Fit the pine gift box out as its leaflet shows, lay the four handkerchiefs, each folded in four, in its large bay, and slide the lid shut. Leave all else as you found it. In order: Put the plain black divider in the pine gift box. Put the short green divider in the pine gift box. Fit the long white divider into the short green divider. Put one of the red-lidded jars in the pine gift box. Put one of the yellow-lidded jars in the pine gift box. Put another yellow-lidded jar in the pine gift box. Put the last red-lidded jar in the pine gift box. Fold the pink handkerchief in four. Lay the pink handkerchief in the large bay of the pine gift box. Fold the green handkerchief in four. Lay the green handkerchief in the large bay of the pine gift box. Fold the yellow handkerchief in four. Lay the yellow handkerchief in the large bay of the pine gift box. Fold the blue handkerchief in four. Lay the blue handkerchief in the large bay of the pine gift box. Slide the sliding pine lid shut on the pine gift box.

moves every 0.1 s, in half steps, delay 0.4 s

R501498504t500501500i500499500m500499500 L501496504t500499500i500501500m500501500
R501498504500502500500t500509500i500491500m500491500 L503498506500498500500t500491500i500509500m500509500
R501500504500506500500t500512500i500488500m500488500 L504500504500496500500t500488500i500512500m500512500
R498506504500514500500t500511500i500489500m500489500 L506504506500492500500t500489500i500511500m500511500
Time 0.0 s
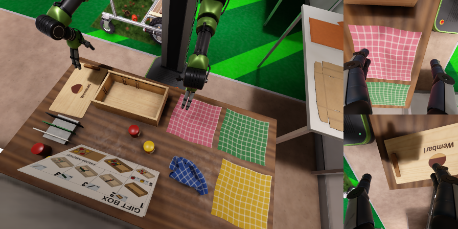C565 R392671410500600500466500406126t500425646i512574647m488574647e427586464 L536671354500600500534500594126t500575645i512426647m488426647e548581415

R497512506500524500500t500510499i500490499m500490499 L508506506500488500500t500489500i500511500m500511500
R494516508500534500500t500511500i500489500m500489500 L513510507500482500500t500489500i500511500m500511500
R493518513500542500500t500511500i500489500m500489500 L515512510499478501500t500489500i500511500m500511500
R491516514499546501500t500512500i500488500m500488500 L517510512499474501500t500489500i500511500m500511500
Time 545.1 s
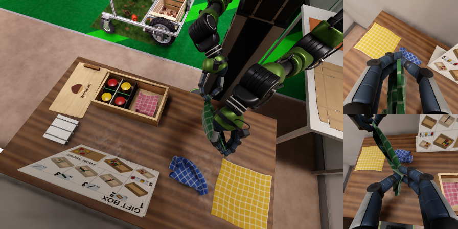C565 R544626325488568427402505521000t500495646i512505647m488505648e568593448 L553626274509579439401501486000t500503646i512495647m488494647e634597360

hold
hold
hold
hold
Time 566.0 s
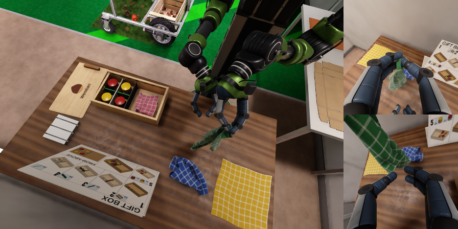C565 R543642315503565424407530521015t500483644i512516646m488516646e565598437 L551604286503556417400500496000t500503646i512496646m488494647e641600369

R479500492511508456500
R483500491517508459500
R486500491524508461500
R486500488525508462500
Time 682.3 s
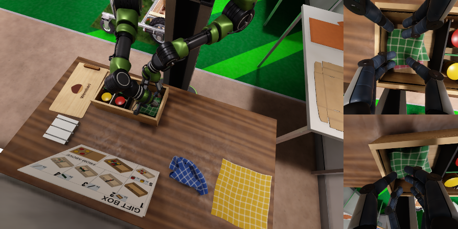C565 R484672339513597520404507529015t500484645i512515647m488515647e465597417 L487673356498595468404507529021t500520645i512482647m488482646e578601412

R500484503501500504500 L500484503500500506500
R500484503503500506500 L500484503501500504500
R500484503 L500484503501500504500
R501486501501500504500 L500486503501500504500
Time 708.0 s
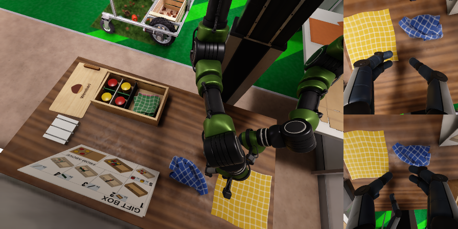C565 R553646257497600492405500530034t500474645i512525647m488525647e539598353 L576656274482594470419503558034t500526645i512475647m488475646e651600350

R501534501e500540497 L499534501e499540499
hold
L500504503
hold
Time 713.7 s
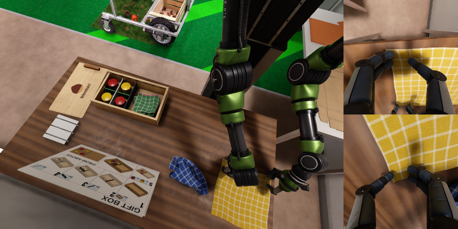C565 R585698271500600500444500417029t500476646i512522646m488522646e554597327 L635697252500600500453500412030t500524645i512478647m488477647e642612349

hold
hold
hold
hold
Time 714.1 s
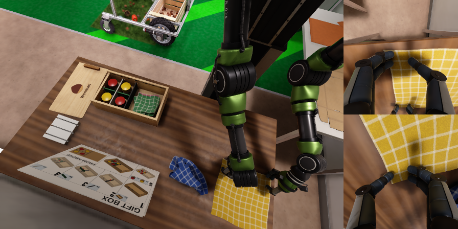C565 R585699270500600500444500417029t500476646i512522646m488522646e555595324 L635699252500600500453500412030t500524645i512478647m488477647e642612348

R499502501 L499502501
R499504501 L499504501
R499506501 L499508501
R498508504 L499508501
Rm500501500
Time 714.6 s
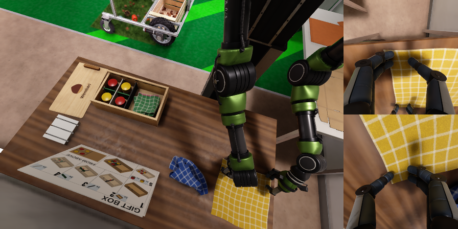C565 R585699270500600500444500417029t500476646i512522646m488522646e555595324 L635699252500600500453500412030t500524645i512478647m488477647e642612348

R497504503i500501500
hold
Rm500501501
hold
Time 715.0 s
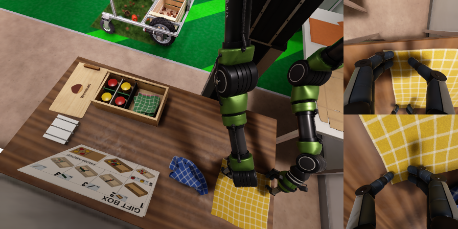C565 R585699270500600500444500417029t500476645i512522646m488522646e555593322 L635699252501600500453500412030t500524645i512477646m488477646e642612347

Lt500501501
Ri500501501
Rm500502501
hold
Lt500502501
Rt500505500i500495500m500496500 Lt500496500i500504500m500505500
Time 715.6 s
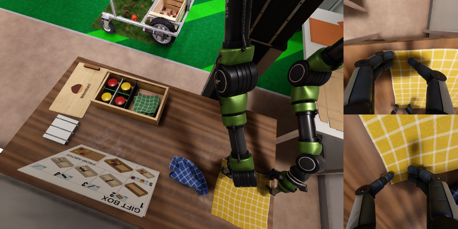C565 R585699270500600500444500417029t500476646i512522646m488522646e555593322 L635699251501600500453500412029t500523645i512477646m488477646e642612347

R498504504503500497500
R498506504506500497500t500506500i500495500m500495500 L500506506t500495500i500505500
Rt500506500i500495500m500496500 L500506506t500495500i500504500m500504500
R498504504t500506500m500496501 Lt500496500i500504500m500504500
Rt500506500i500496501m500496501 Lt500496500i500504500m500504500
Rt500506500i500496501m500496501 Lt500496500i500504500m500504500
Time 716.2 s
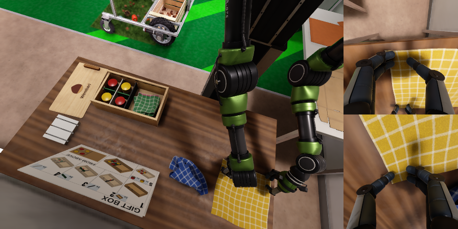C565 R585699270501600501444501417023t500479646i512519646m488519646e555593322 L635699251500600500453500412023t500520645i512480646m488480646e642612347

Rt500506499i500496500m500496500 Lt500496501i500504501m500504501
Rt500506499i500495500m500496500 Lt500496501i500504501m500504501
Rt500505500i500496500m500496500 Lt500496500i500504500m500504500
Rt500504500i500496500 Lt500495500i500505500m500505500
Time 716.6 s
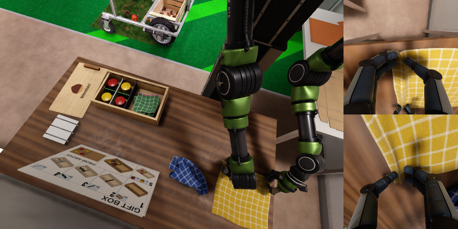C565 R585699269501600502444502417012t500485646i512514646m488514646e556590319 L635699251500600500453500412014t500515645i512485646m488485646e642612347

Rt500504501i500496501m500497501 Lt500495500i500505500m500505500
Rt500505500m500496501 Lt500496500i500504500m500504500
Rt500506500i500495500m500496500 Lt500495500i500505500m500505500
Rt500502499i500499500m500494500 Lt500500499i500506500m500506500
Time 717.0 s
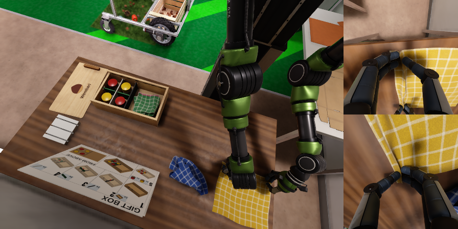C565 R585699269501600502444502417001t500491645i512509646m488509646e556590319 L635699251500600500453500412004t500511645i512489646m488489646e642612347

R498504507i500499499m500493499 Li500501500
Lt500500499m500506499
R500502506t500511495i500492497m500494497 Lt500493498i500504498m500504498
Rt500519491i500487494m500489494 L500504503t500485493i500511495m500509495
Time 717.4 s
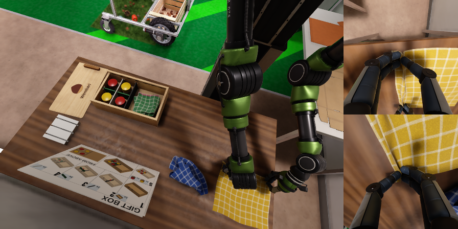C565 R585699270501600502444503417000t500492647i512508648m488508647e556590319 L635699251500600500453500412000t500508646i512492647m488493647e642612347

R498504504t500525487i500483492m500484491 Lt500478489i500516492m500515492
Rt500523487 Lt500477488i500518492m500516492
R497504506 Li500516492m500516492
R497504506
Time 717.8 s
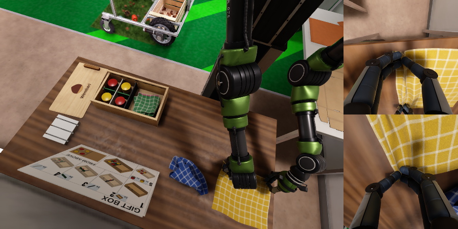C565 R585699270501600502445503417000t500493646i512506646m488505647e556591319 L635699251500600500453500412000t500509646i512493647m488495647e642612348

hold
hold
L500504503
hold
R497502506 L500502503
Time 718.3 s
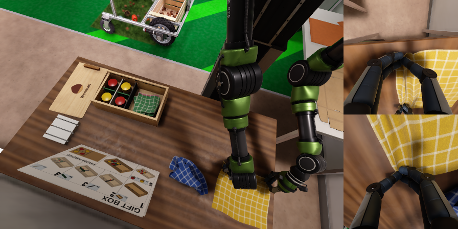C565 R585699270501600502445503417000t500495646i512504646m488505647e556591319 L635699251500600500453500412000t500508645i512497645m488495646e642612348

R497500506497500500500 L500500506
R498494507496500501500 L500494506
R500488508494500503500 L500488506503500500500
R501478510494500503500 L498478507504500499500
R501472510491500503500 L500470508504500499500
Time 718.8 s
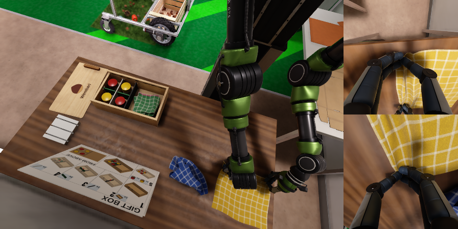C565 R585699270501600502445503417000t500495646i512504646m488505647e556590319 L635699251500600500453500412000t500508645i512497645m488495646e642612347

R501464513490502504500 L500464511506500497500
R502458517486502505500 L501458513510500496500
R505452520483504505500 L502452517513500496500
R506450524481504507500 L505450520514500495500
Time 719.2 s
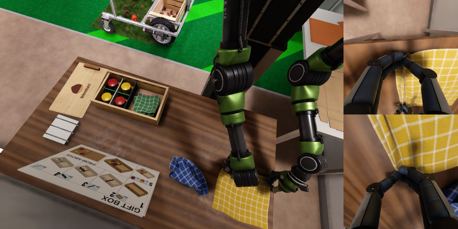C565 R585697270500600500444500417000t500495645i512504646m488505647e554596326 L635697252500600502453502412000t500507645i512497645m488495646e642612348

R508450528480506505500 L506448524514500495500
R509450533480510505500 L509450527514500495500
R510452537482512504500 L510452534514502495500
R513454543483516502500 L513454540513504496500
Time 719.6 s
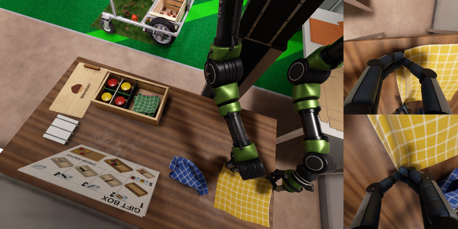C565 R586690272497600492443491418000t500495645i512504646m488505647e552603338 L635690254502600507453507412000t500507645i512497645m488495646e642612349

R516458548482518501500 L514458544513504496500
R517462553480520502500 L516462548514504495500
R517468553482520501500 L517468550516504496500
R517476556486516500500 L517476550514506498500
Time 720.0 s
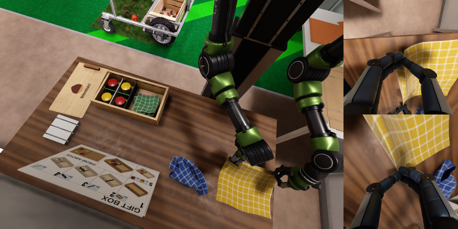C565 R588682277493598481440481423000t500495645i512504646m488505647e549609352 L637682259505599515453515413000t500507645i512497645m488495646e642612351

R517486553490512498500 L517484550513506496500
R516494548493508498500 L514492547511506497500
R512498538494506500500 L512496538509504497500
R509498530496504498500 L509498527507502499500
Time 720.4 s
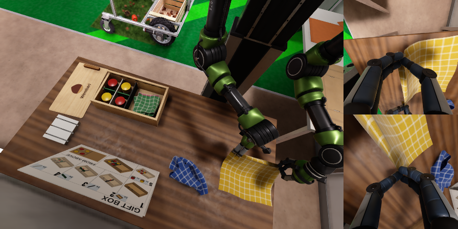C565 R590676285490595472432473432000t500495645i512504646m488505647e545612364 L640676266508597522451523416000t500507645i512497645m488495646e642611355

R505498520497504500500 L507500519
L504500510504502499500
hold
hold
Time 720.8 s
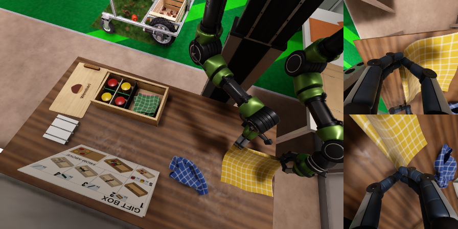C565 R593675292489594468428470437000t500495645i512504646m488505647e542612372 L642675274510596527449528419000t500507645i512497645m488495646e642611358

R499500501
hold
R499500501 L499498501
R499500499500498500500 L499500499
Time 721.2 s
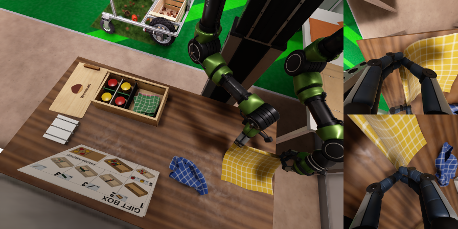C565 R593675294488594468427470438000t500495645i512504646m488505647e541613374 L643675275510595529449531420000t500507645i512497645m488495646e641610359

R497500491501498499500 L497500494499498499500
R495502480504496499500 L496502484
R491504470506494500500 L494504476499496499500
R490506457508490500500 L490506466499494499500
R486508450510488502500 L488508459499494499500
R486510444511488500500 L487512457499494499500
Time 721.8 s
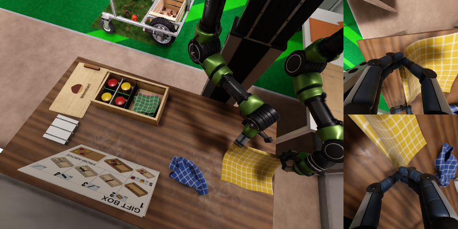C565 R593675293489594468428470438000t500495645i512504646m488505647e541613373 L643675275511595530449531420000t500507645i512497645m488495646e641611358

R486514444511488500500 L488514456499494499500
R487518449513486499500 L490520460499494499500
R487522452513486499500 L488522462496494498500
R488526456513486499500 L490528466497494497500
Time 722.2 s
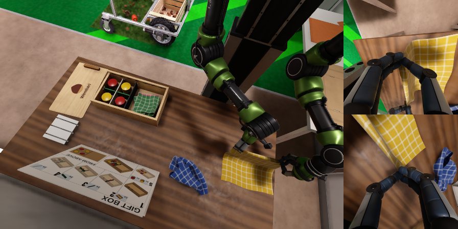C565 R592676287490595472431473433000t500495645i512504646m488505647e544612367 L641676270511595529451531418000t500507645i512497645m488495646e642611354

R488530459513486499500 L491530467499494499500
R488532462513488499500 L492532472499494499500
R491532464511490497500 L492532472499494499500
R491530467509490497500 L492532474499494499500
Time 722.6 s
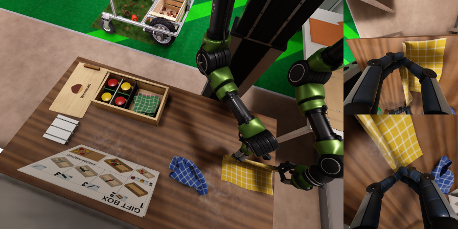C565 R590679278492597478436478426000t500495645i512504646m488505647e548610356 L640679262511595529455531416000t500507645i512497645m488495646e643612347

R492530472507492499500 L494532476499494499500
R494532473507492499500 L493532479
R494532476507492499500 L495532480499496499500
R495530477 L496530482
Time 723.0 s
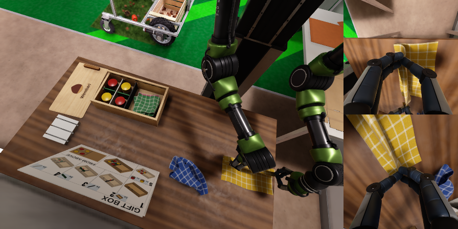C565 R588685271495599485441484420000t500495645i512504646m488505647e551606344 L638685257511595529458531415000t500507645i512497645m488495646e643613341

R495528483 L496528484
R496524487500496500500 L497524489
R495520491 L496520493
R496514496 L497514494
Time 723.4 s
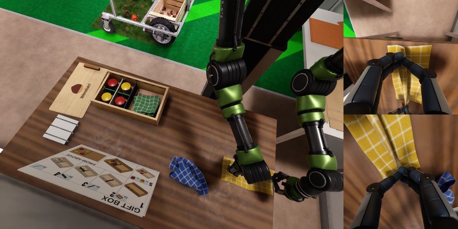C565 R587690266496599489445489417000t500495645i512504646m488505647e554601334 L637690253510595529460531414000t500507645i512497645m488495646e642613336

R497510497
L500504500
hold
L499500501
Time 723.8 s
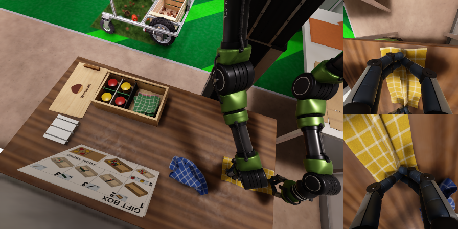C565 R586695263497599490447490416000t500495645i512504646m488505647e556596327 L637695250510595529461531413000t500507645i512497645m488495646e642612332

hold
hold
hold
hold
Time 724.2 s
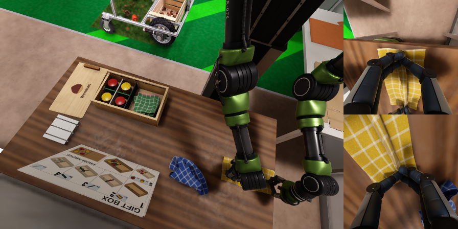C565 R586696263497599490448490415000t500495645i512504646m488505647e556594324 L637696249510595529461531413000t500507645i512497645m488495646e642612331

hold
L500498503
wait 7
R499496501 L499498501
R497494500t500515491i500491495m500489494 L497496500t500485492i500508496m500511494
R496494498t500500497i500503499m500502498 L496494498t500499497i500495499m500498498
R494494500t500497500i500504501m500502500 L496494498t500503500i500494501m500496500
R496494498t500486501i500514501m500512500 L497494497t500514501i500484502m500486501
R496492498t500476501i500523501m500522501 L497494497t500523502i500477502m500478501
R497492497t500480500i500518500m500518500 L497494497t500517501i500483501m500483500
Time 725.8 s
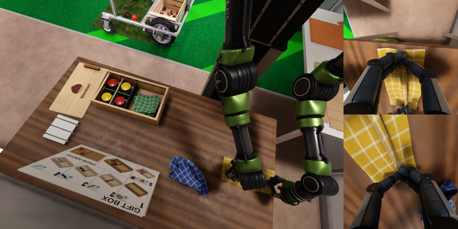C565 R586696262497599490448490415000t500495645i512504646m488505647e556594324 L637696249510595529461531413000t500507645i512497645m488495647e642612331

R497492497t500490500i500510500m500510500 L497492497t500508500i500491500m500491500
R497492497i500502500 L497492497m500498500
L497492497
R497494500t500501500
